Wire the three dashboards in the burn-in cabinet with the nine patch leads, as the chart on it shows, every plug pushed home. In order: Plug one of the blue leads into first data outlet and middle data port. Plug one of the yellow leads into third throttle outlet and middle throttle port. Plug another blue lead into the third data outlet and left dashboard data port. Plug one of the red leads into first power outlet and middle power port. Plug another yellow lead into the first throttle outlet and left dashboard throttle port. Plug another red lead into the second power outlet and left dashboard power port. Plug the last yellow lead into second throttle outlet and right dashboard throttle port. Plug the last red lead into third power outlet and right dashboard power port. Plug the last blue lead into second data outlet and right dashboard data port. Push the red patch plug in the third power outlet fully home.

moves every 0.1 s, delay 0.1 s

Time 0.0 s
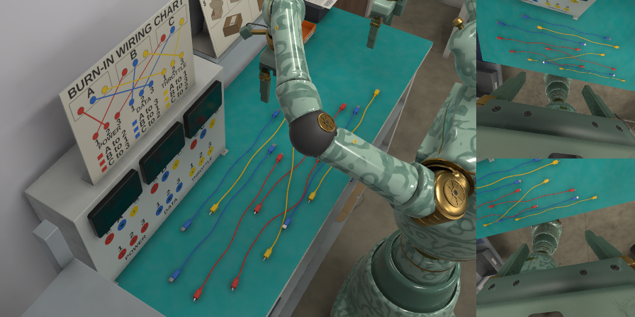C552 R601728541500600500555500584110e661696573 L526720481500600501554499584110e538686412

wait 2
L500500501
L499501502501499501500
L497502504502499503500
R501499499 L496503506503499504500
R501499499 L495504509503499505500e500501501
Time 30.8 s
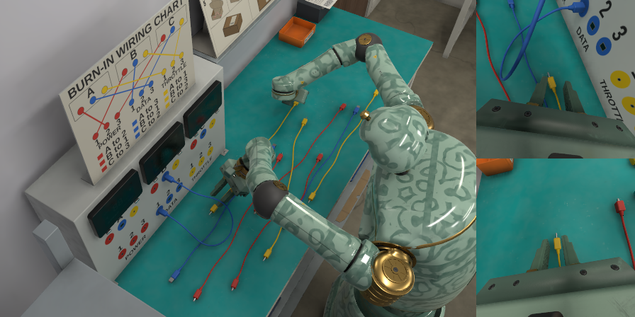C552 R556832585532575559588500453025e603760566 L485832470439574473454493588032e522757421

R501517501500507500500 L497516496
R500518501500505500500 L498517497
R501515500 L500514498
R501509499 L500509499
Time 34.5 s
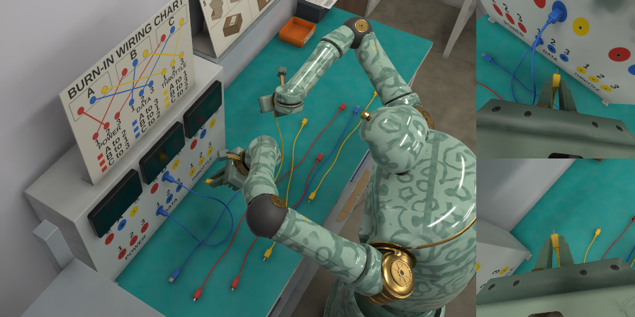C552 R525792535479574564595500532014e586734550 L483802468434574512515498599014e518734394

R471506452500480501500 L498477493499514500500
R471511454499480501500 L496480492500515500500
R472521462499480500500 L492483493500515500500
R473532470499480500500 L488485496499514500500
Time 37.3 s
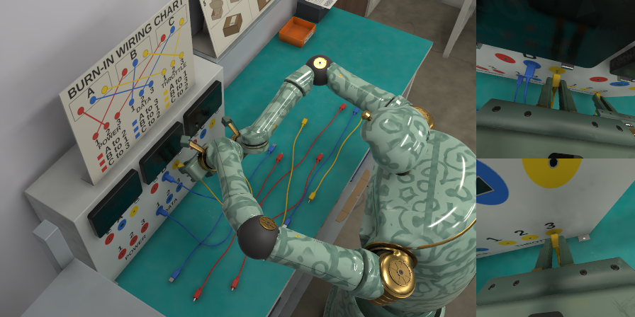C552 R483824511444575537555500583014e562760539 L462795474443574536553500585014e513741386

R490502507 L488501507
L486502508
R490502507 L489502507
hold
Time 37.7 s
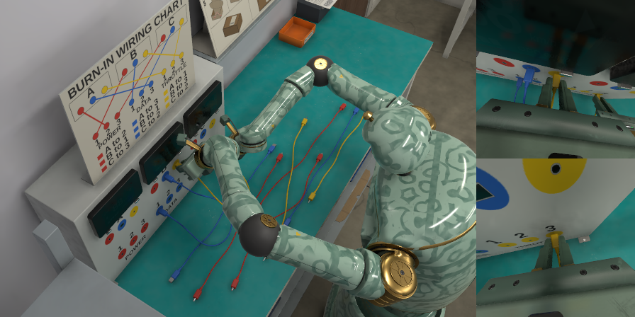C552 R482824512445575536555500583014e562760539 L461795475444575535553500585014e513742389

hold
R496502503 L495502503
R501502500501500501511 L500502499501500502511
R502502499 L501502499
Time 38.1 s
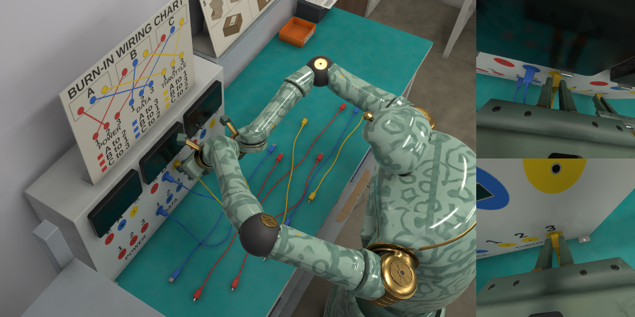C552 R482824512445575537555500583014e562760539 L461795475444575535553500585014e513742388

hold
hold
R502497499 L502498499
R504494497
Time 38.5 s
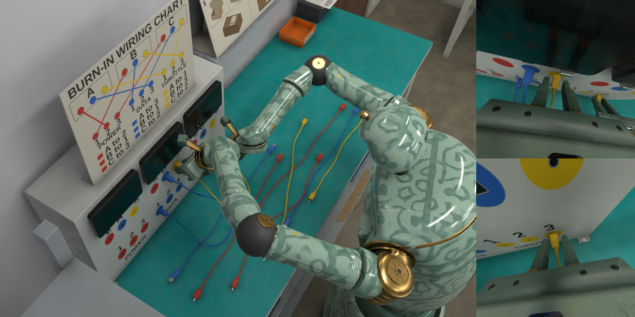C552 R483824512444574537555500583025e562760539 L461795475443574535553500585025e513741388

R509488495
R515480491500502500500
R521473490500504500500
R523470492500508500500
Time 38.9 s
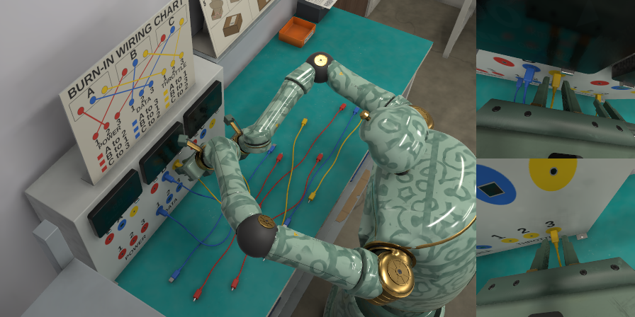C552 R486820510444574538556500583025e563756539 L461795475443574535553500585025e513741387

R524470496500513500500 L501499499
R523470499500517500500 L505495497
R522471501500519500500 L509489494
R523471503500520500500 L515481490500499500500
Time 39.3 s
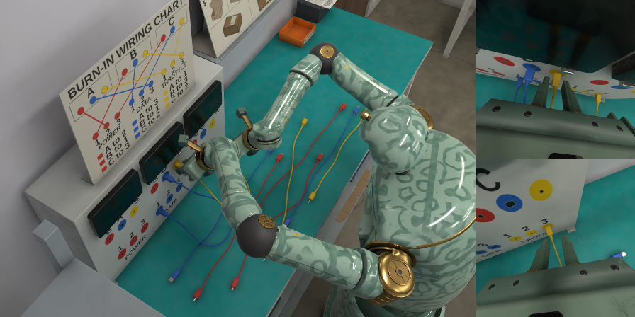C552 R495808508451574546568500573025e565746537 L462795474443574535553500585025e513741387

R523473504500520500500 L519478487500497500500
R523477508500520499500e504485495 L518483484500491500500
R523483513500520499500e504489497 L516492483500486500500
R523492520500519500500 L513499484500483500500
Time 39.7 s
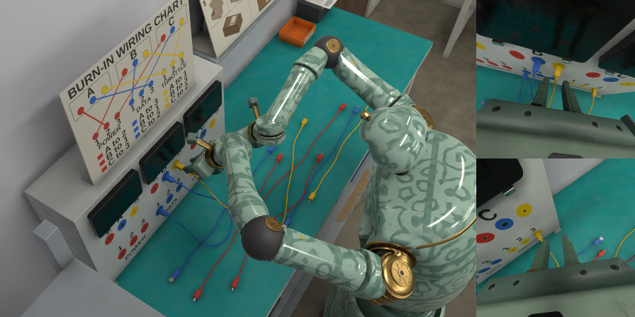C552 R505797509465574557586501551025e566738533 L468787469441574532548500588025e516734382

R523497525500519500500 L511501484500482500500
R524501527500519500500 L510503483499481499500
R523501528501520500500 L508504483499480499500
R523501528501520500500 L504505483500480500500
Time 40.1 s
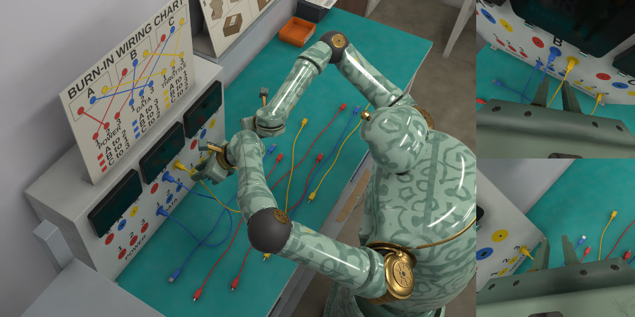C552 R514795519482575564596501526025e570735536 L473787462435574516524500597025e519729384

R523501527500519499500 L500506483500481500500
R523501526500518499500 L497506483500481500500
R521501524500517500500 L495507482499480500500
R516501519500514500500 L495507482500481500500
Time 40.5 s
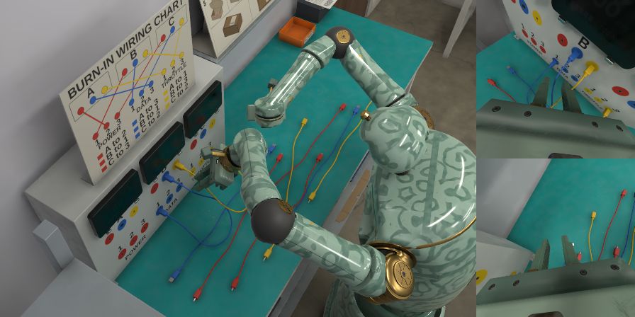C552 R523796530501574567600500499025e574735540 L473790455433574498496500600025e520727388

R511501513500509500500 L495507482500481500500
R506500506500504500500 L494507483500481500500
L494507483499481500500
L495507483500481500500
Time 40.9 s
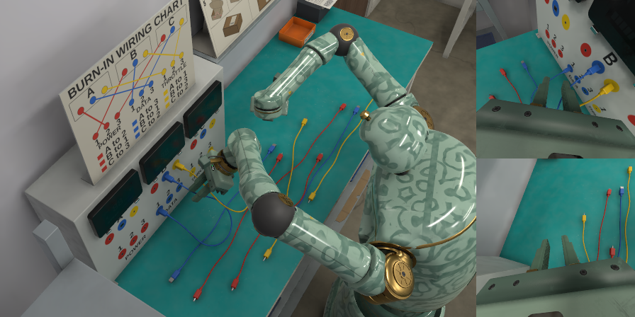C552 R528797536510575566599500485025e577735543 L471793448437574479468500595025e521728393

L496506484500482500500
L497504487500486500500
L498503492500491500500
L499501496500496500500
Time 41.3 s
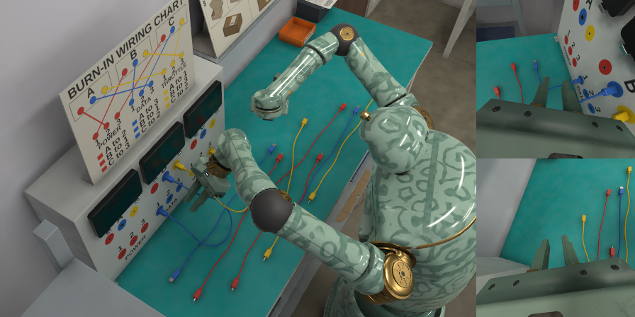C552 R528797536510575566599500485025e577735543 L468796442444575464446500584025e520731397

L500500498
hold
hold
B500501500
B502509500
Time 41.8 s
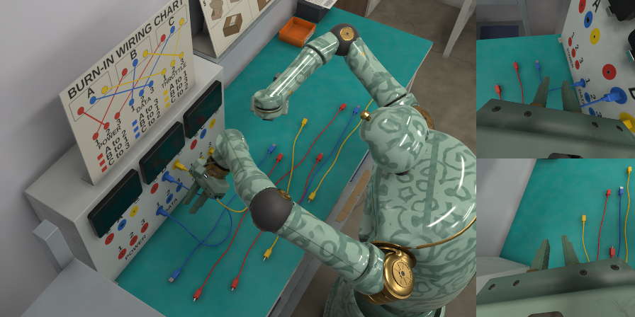C552 R528796536510575566599500485025e577735543 L468797441445575462443500582025e520731397

B505524500
B509538500
B510545500
B509542500
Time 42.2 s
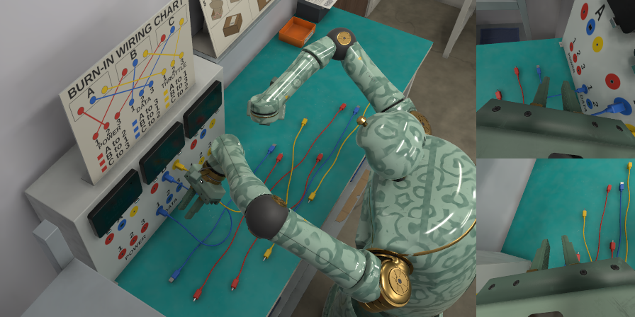C552 R524797529510575566599500485025e572735536 L464796434445574462443500582025e516731390

B507530499
B503513499
hold
hold
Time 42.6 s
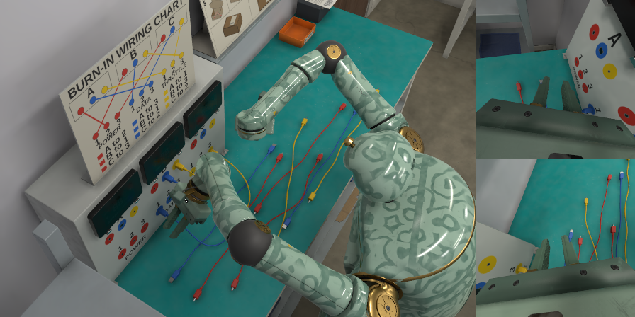C552 R517796517510574566599500484025e566735525 L456797422445575462443500582025e509731378

hold
hold
hold
hold
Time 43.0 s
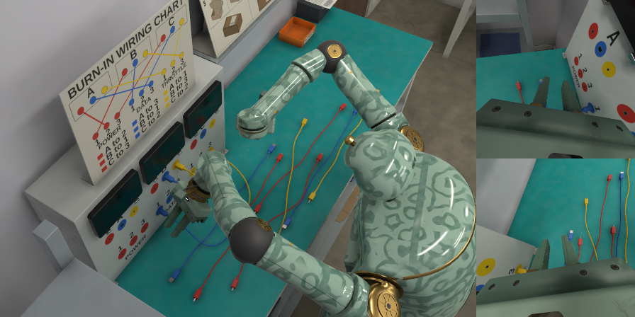C552 R517796518510575566599500485025e566735525 L457797422445575462443500582025e509731379

R505504503500503500500 L501503493500497500500
R510511507500506500500 L501509486500494500500
R516524512500510500500 L501522482500490500500
R520536515500514500500 L501534483500486500500
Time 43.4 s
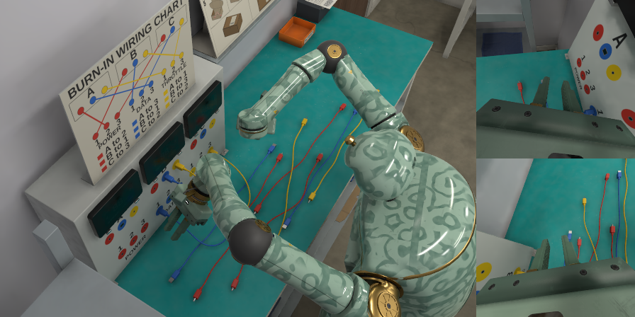C552 R519799519513575565598500480025e566736526 L457798420447575460440500580025e508732378

R521546517500517500500 L501546487500483500500
R520549515500517500500 L500551492499483500500
R517548512500514500500 L501550495499486500500
R513544509500511500500 L501545497500489501500e491541510
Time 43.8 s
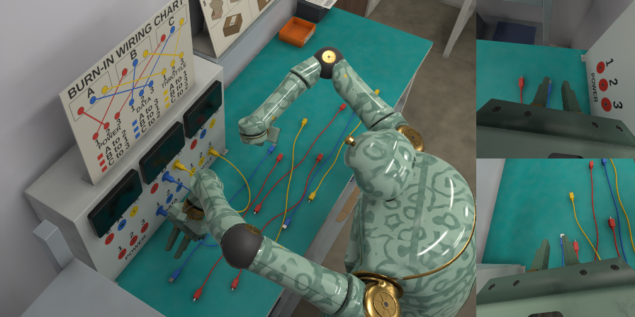C552 R527816526527575561591500459025e566747532 L457816414457574449424500564025e504743382

R507533505500507500500 L501534498500493501500e493534504
R503522501500504500500 L501522499500496500500
R501510499 L501509500
L501502500
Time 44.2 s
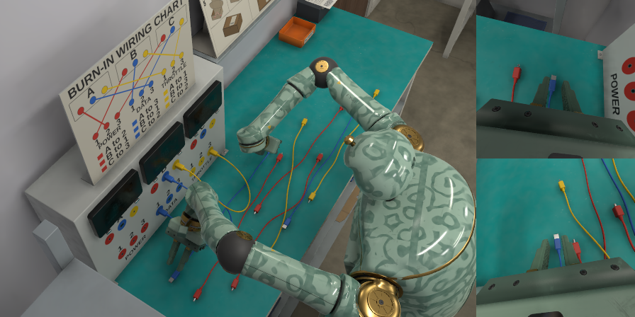C552 R531831529535574557586500449025e565758533 L457831413464574443416501555025e502756385

hold
hold
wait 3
R500499499
hold
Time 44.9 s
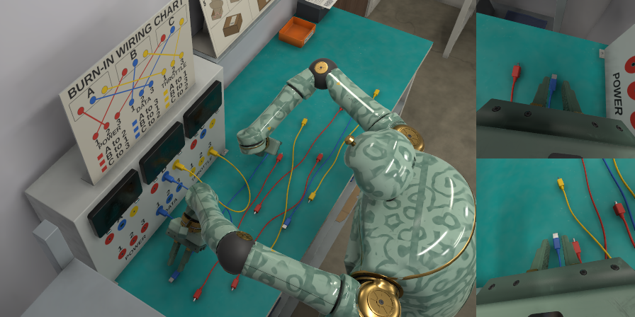C552 R531832528535574557586500449025e565758533 L457832413463574444416500555025e502757385

hold
hold
R501505501500502500500 L501505499500499500500
R501511501500503500500e499512501 L501511498
R500517501500503500500 L501517498500499500500
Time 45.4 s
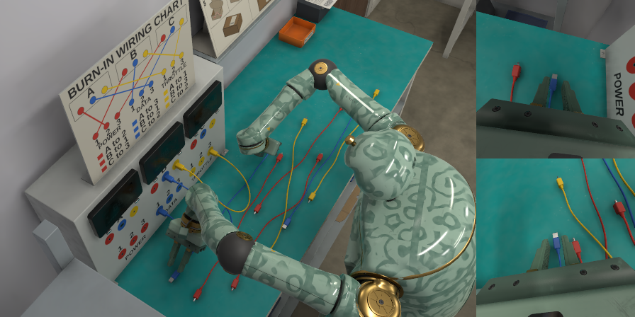C552 R531833529536574557585500447025e565759533 L458833413464574443416501554025e502757386

R500518501 L501517498
R501514500500501501500 L501515499
R501509499 L500509500
R501504500 L501504500
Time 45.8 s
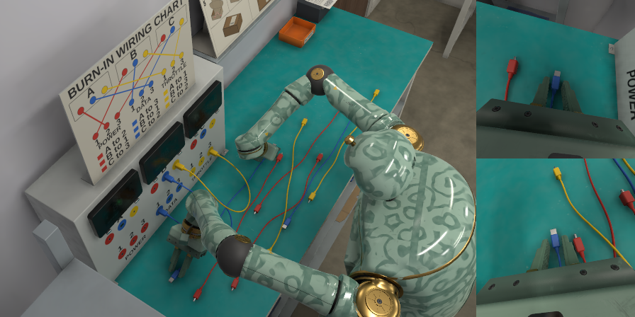C552 R531840529537575556583500445025e564765533 L458840413464574443415501553025e501762386

hold
hold
R500499499500500500475 L500499500500500500475
hold
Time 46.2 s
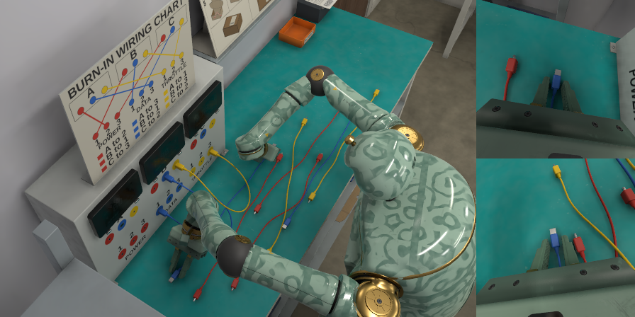C552 R531841529537575556583500445025e564765533 L458841413464574443416500554024e501763386

hold
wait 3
R501495498 L503495500
R503490495 L506490500
R511484488 L515484495
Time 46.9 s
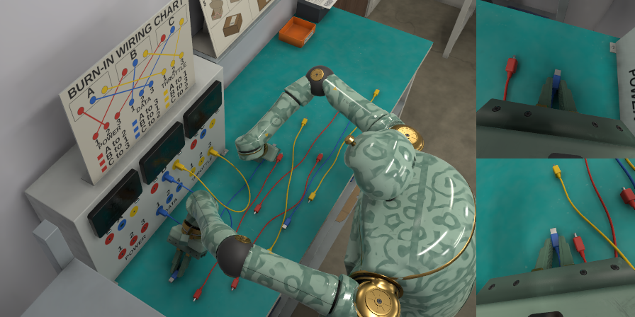C552 R531840529537575556584500445014e563765533 L458840413464574443416501554014e501763386

R520480482 L525481490
R529478476 L534479483
R533478474500499499500 L538480480500500500500
R526473476501495499500 L531479482500504500500
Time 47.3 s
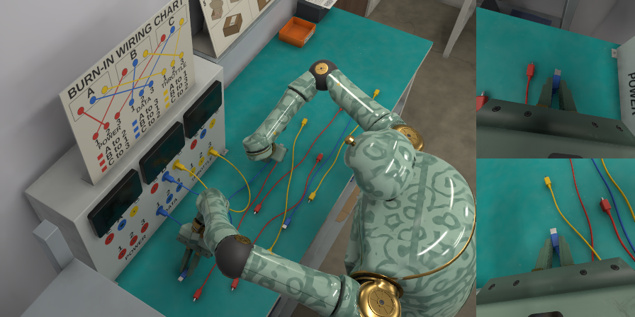C552 R538833522536575556584501445014e566760534 L467833409464574443416500554014e501754381

R514466480501491499500 L521477487500509499500
R500458484500486499500 L510475494500514499500
R491453487500483499500 L502473498500517500500e504478481
R485452488500481500500 L498471500500519500500
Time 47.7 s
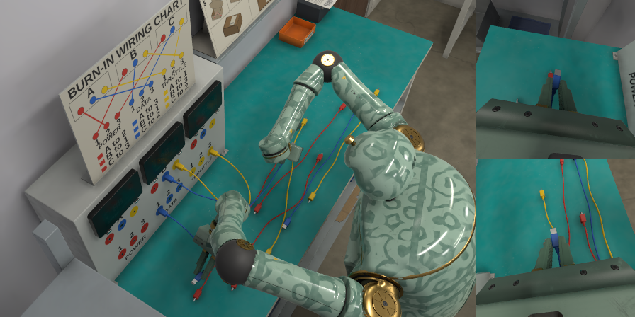C552 R544819513529574560590500456014e567749533 L476824404457574449423500564014e502743372

R481455486500480500500 L496471501500520500500
R475462482500480500500 L496471501499520500500
R469472478500480500500 L497472501499519500500
R463480474500480500500 L496473501500519500500
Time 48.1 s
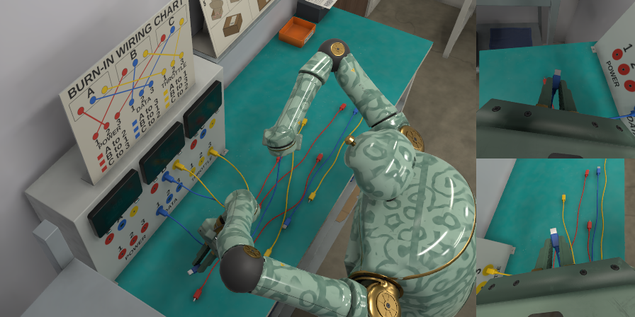C552 R536801507511574566599500483014e568735527 L475812404444574463444500583014e505733363

R460484471500480500500 L495473502500519500500
R459486470500480501500 L491475503500519500500
R459489470500480501500 L487477504500519500500
R458493470500480501500 L483481505501520500500
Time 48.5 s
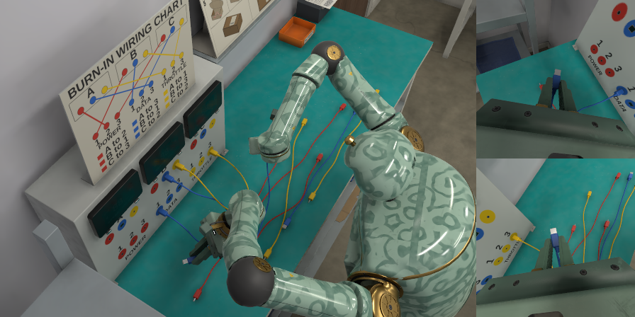C552 R520794496492574567599500512014e562729516 L472801405436574479469501595014e509727353

R457497469500480501500 L480483506501520500500
R457499469500480501500 L477485507500520500500
R457502469500480500500 L476487508500519500500
R459506470500480500500 L476492508500520500500
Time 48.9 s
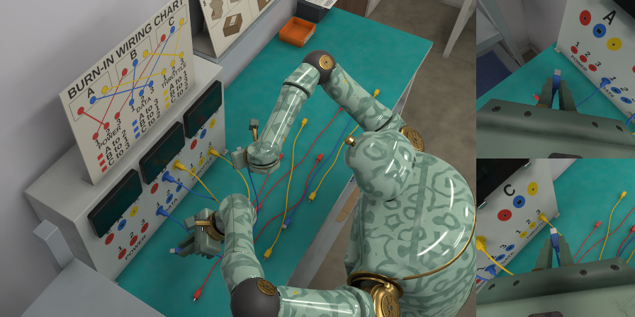C552 R503792483474574562592500539014e555729506 L464794408433574498497500600014e510727342

R461512472499479501500e484519491 L476496508501520500500
R466523477499479501500 L475496508501520501500
R471533482499480501500 L475495508500519501500
R475540485500480501500 L477492508500519500500
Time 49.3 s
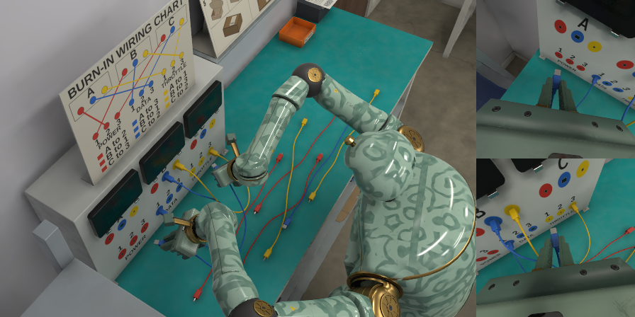C552 R486797472457574552577500564014e548736501 L454792411436575517526500597014e509732335

R477542489500481500500 L479490508500518500500
R477539495499486500500 L479493509501514500500
R477533502499490500500 L478500511501509500500
R476527509 L478509514500505501500
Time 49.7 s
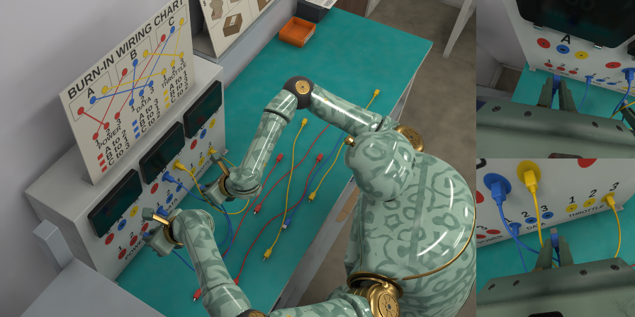C552 R476813467446574540559499581014e543748502 L444789414442575532548500587014e507737333

R478521514 L479514514
R483515513 L483513511
R489510509 L489508508
R495504504 L495503504
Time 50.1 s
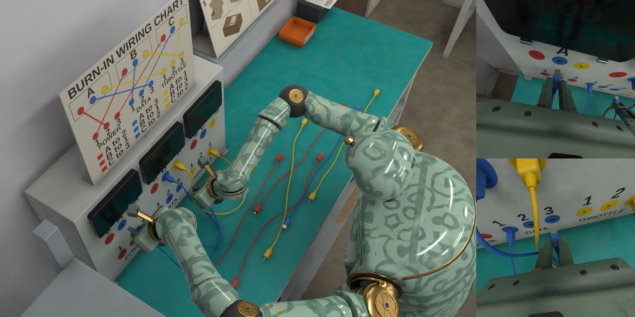C552 R467822471444574537555500583014e541756502 L435794420443574535552500585014e503741339

R499501501
hold
hold
hold
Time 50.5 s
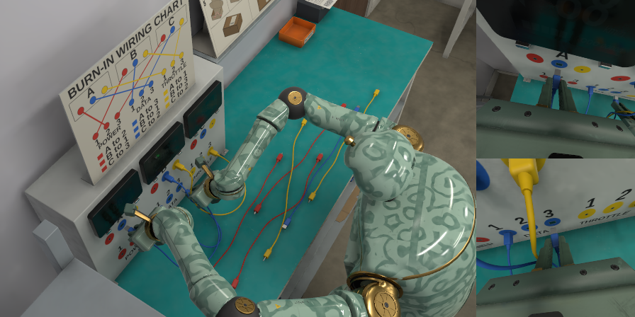C552 R465823472444574537555500583014e541757502 L434795421443574535552500585014e502742341

hold
R497499502 L498499502
R494499504 L496499504
R494500504 L495500504
R496500503 L496499503
